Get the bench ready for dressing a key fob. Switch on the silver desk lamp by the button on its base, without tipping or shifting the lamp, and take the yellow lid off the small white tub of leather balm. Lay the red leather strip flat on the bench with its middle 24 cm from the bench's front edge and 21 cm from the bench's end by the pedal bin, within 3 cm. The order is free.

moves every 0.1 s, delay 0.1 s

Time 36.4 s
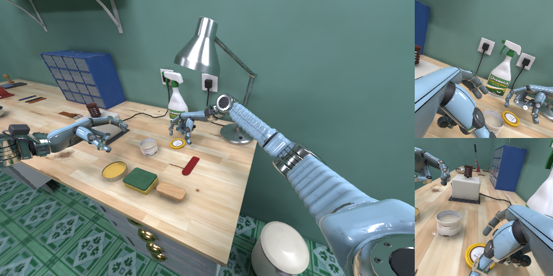C537 R475594379468587461423500564053t516536627i516642627m507569581r491563571l479560562e568573316 L421576354586552500498504400100t516469628i526353628m507353627r491437572l479439562e384534246

R538493488497517503500
R538494488496517502500
R539495489496517502500
R541495490496517502500
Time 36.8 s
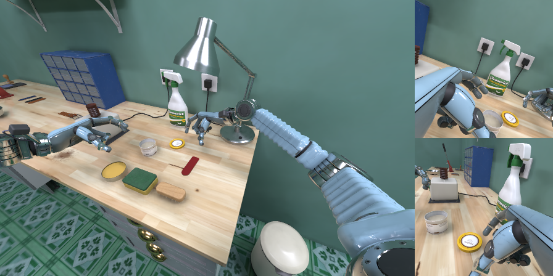C537 R489591375457584467440501580053t516536627i516642627m507569581r490563571l480561562e583574308 L421576354586552500498504400100t516469628i526353628m507353627r491437572l479439562e384534246

R543495493495517503500
R545496496495517503500
R548497499494517503500
R551497501494517503500
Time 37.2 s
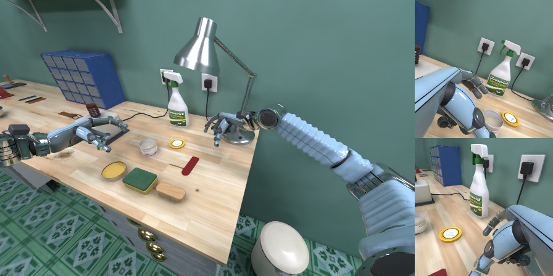C537 R510588372444580476467505594053t516536627i516642627m507569581r490563571l480561562e601570293 L421576354586552500498504400100t516469628i526353628m507353627r491437572l479439562e384534246

R553498504494516503500
R553499506493515503500
R554500509492515504500
R552501510493514504500
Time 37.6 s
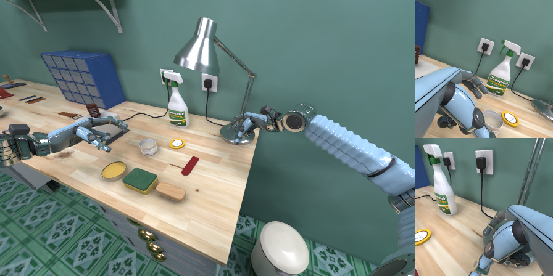C537 R529587373436575483487512598053t516536627i516642627m507569581r490563571l480561562e608567285 L421576354586552500498504400100t516469628i526353628m507353627r491437572l479439562e384534246

R543501509494511503500
R532501507496508502500
R517501504
R505500502499501500500
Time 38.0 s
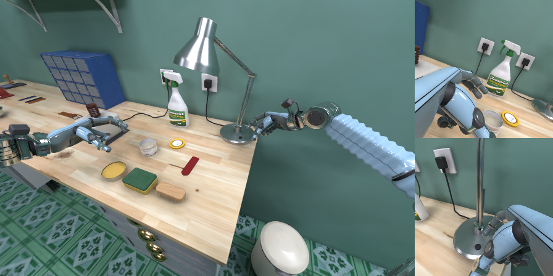C537 R548587377430570488504520598053t516536627i516642627m507569581r490563571l480561562e612565279 L421576354586552500498504400100t516469628i526353628m507353627r491437572l479439562e384534246

hold
R501500500
R499501499
R491504497
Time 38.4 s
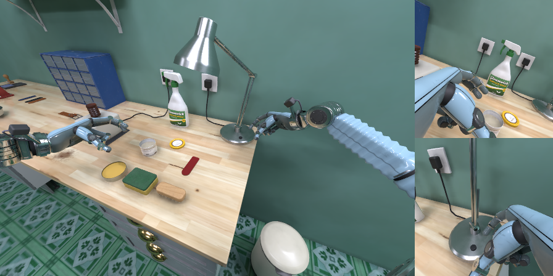C537 R549587378430570488504521598053t516536627i516642627m507569581r490563571l480561562e612565279 L421576354586552500498504400100t516469628i526353628m507353627r491437572l479439562e384534246

R483507496
R480510495
R481513495
R488513497
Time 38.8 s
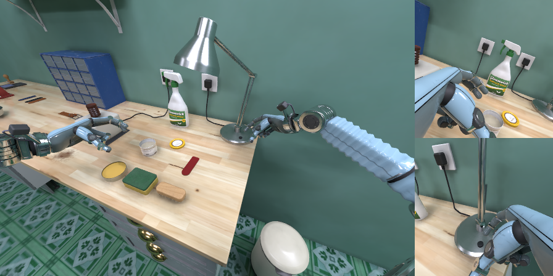C537 R543590376430570488504521598053t516536627i516642627m507569581r490563571l480561562e611567280 L421576354586552500498504400100t516469628i526353628m507353627r491437572l479439562e384534246

R495512499
R498511499e500502499
R500509499e500501499
R501505499
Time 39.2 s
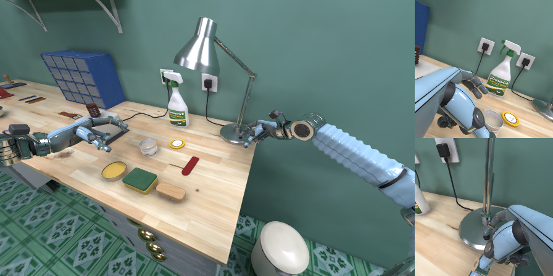C537 R539596375430570488504520598053t516536627i516642627m507569581r490563571l480561562e610569280 L421576354586552500498504400100t516469628i526353628m507353627r491437572l479439562e384534246

hold
hold
hold
R500492499i499501501
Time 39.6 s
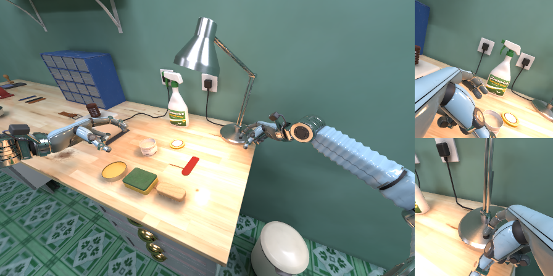C537 R539597376430570489504520598053t516536627i517641627m507569581r490563571l480561562e610570280 L421576354586552500498504400100t516469628i526353628m507353627r491437572l479439562e384534246

R501480496
R504471485
R509470473i500499500
R511471465
